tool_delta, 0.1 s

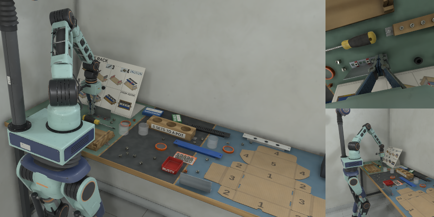R -321 937 1741, 1 100 1, -92 0 40, 0. Base. Camera 962, 4 45 89, 100 -9 0

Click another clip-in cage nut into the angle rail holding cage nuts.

R500500518500501500501 B500500500
